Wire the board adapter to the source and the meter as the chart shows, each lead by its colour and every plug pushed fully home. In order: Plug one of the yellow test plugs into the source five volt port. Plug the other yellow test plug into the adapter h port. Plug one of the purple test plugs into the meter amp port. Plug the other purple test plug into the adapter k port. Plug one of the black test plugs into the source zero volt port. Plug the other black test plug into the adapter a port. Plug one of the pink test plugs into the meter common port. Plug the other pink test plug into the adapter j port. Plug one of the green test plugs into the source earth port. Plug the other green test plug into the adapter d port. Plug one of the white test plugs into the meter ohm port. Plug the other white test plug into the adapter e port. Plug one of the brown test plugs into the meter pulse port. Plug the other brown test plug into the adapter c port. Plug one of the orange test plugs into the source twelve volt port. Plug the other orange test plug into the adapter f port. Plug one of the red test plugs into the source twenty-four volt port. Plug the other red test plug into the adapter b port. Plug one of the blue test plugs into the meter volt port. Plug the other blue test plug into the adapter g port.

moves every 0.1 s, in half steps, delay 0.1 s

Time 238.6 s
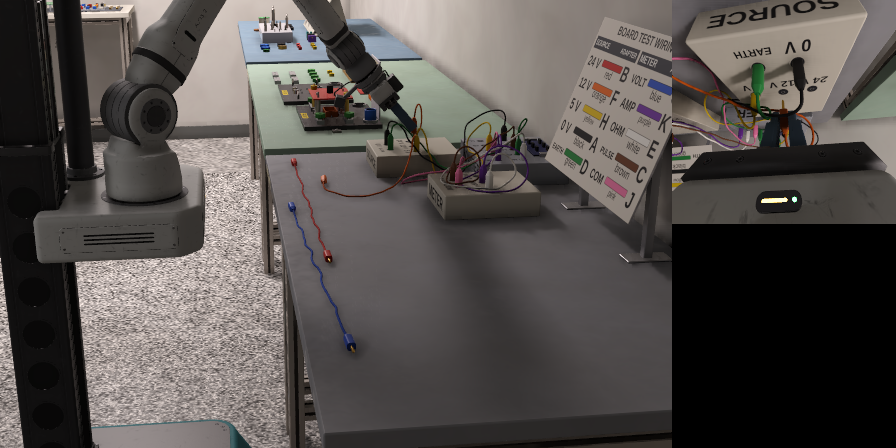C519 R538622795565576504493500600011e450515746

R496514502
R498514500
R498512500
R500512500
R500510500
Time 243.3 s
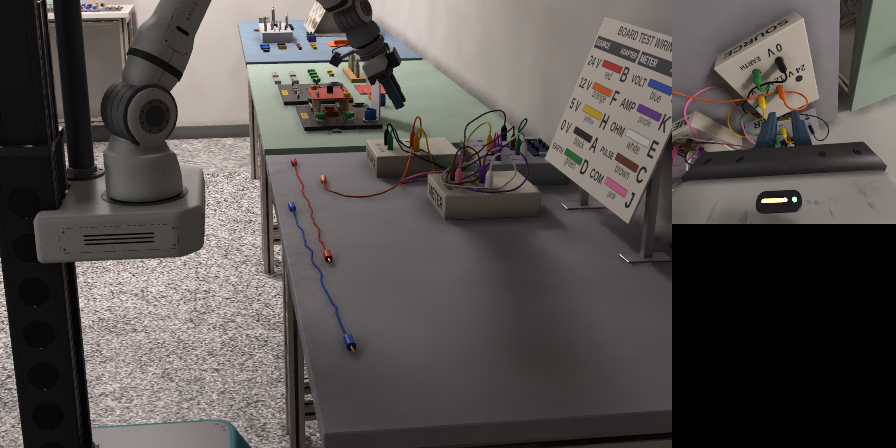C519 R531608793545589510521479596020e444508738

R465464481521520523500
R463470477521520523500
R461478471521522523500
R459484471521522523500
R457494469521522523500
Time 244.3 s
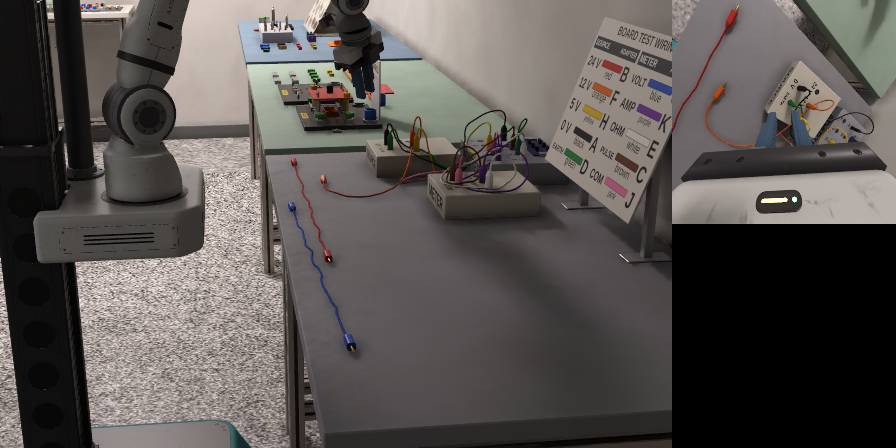C519 R510600778514593533567466566020e432498720

R461518467521520523500
R463520469521522523500
R463522471521522523500
R463524473521520521500
R465526473519520521500
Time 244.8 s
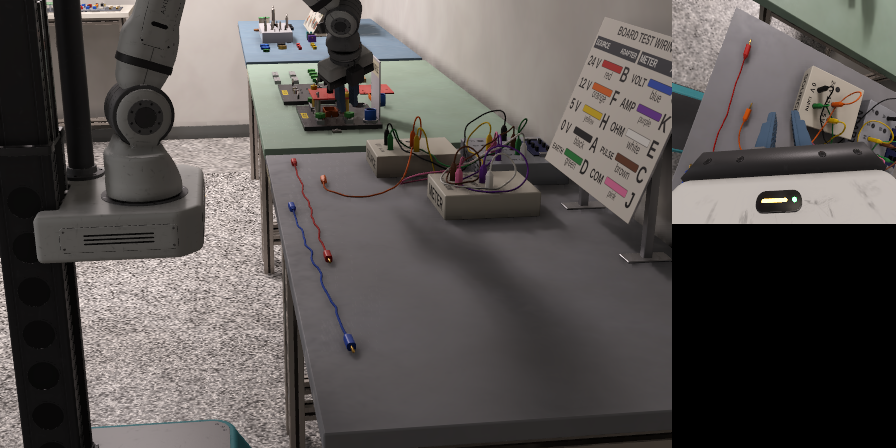C519 R500606770503587549585472545020e430497715

R467530475519520523500
R469534479521522523500
R471536483521522523500
R474540487521520521500
R480544491521520521500
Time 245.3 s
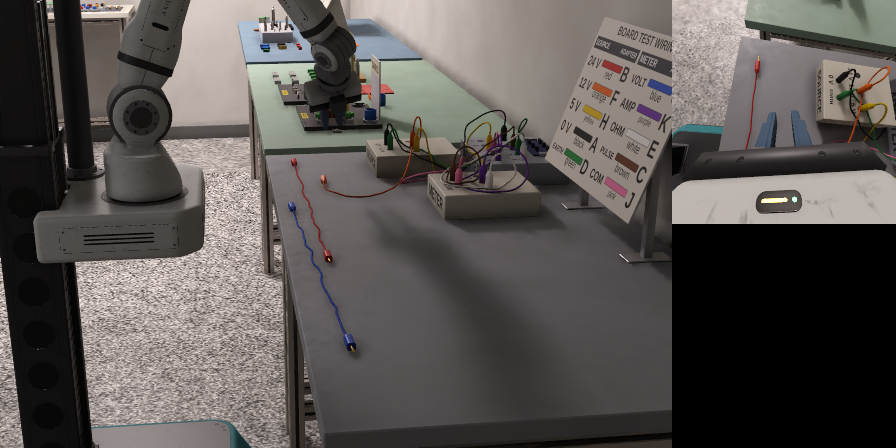C519 R491614765497576564596484523020e434498712

R486546496519522521500
R490546500519520521500
R494544504512514516500
R498538506508508510500
R498522506
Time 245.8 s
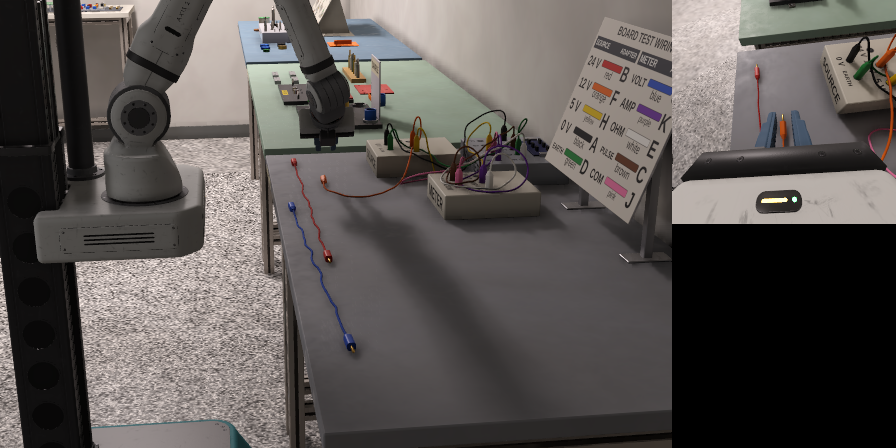C519 R489626764496565576600499506020e449504712

R498508502
hold
hold
R498520500
R496542500
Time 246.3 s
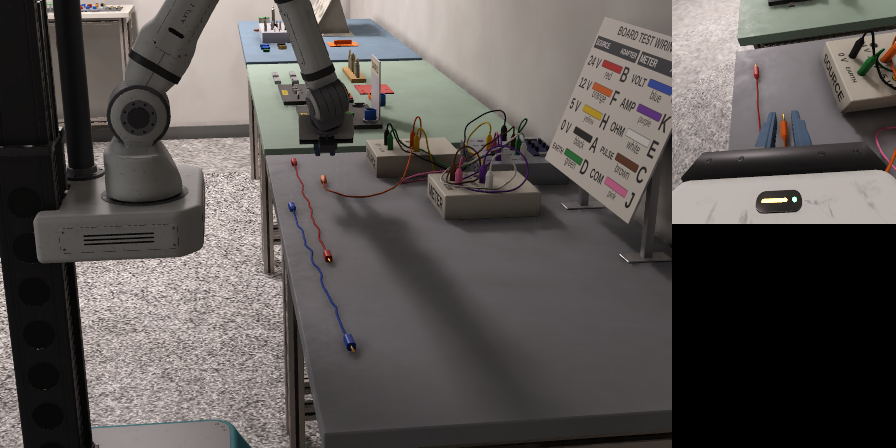C519 R488628765496564577600500505020e453506712

R498556502
R498558500
R498548500
R498534500
R498518500
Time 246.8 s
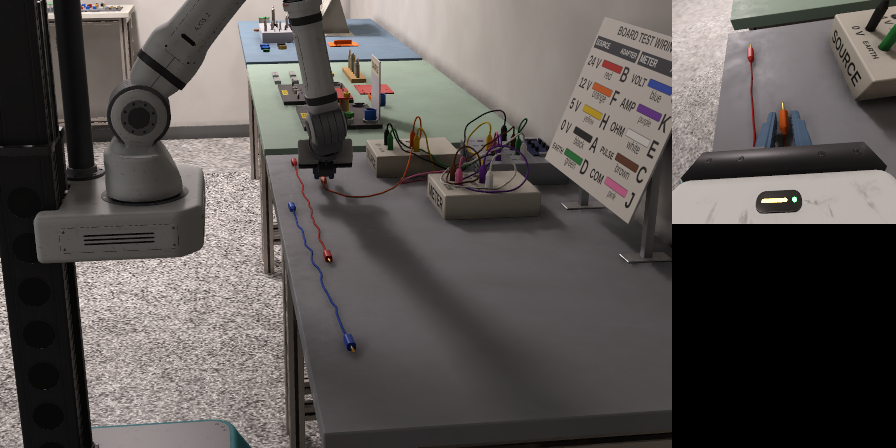C519 R488642765496564577600500505020e464514715

hold
hold
hold
R500500500500500500480
hold
hold
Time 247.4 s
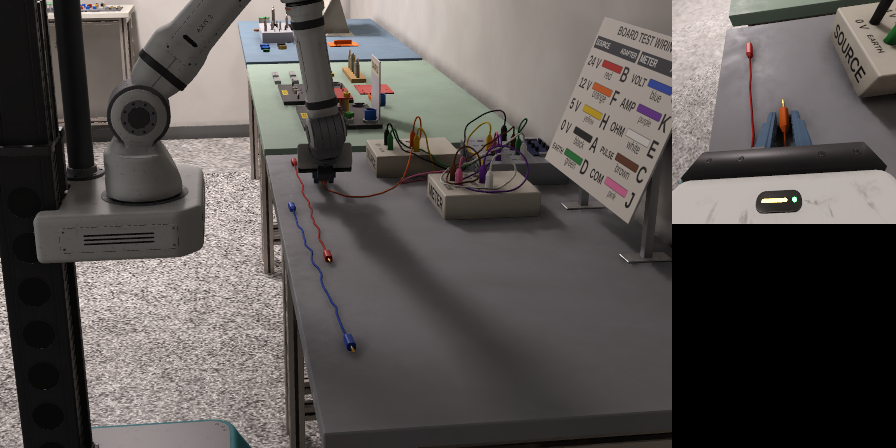C519 R488643765496564577600500505018e466516715

hold
hold
hold
R500474500496498496500
R502446498492492492500
R502428498488486484500
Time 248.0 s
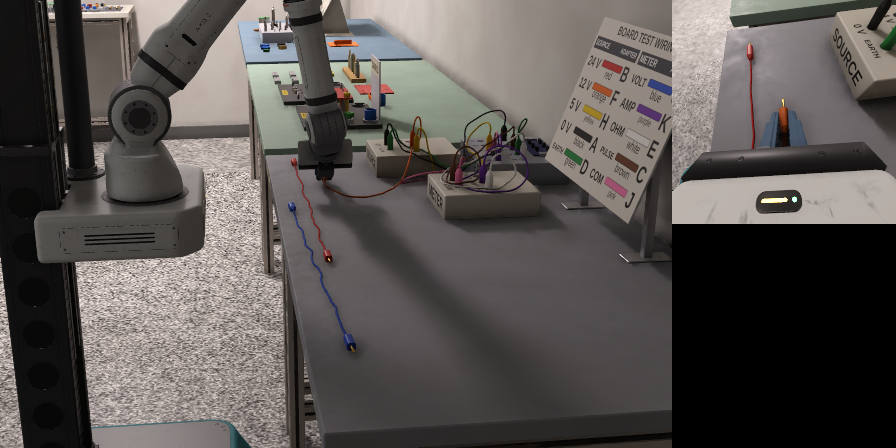C519 R488640765496566575600498506012e464514715

R506424500481480479500
R510420504479476477500
R516418506479476477500
R522422507479478479500
R528424511479478479500
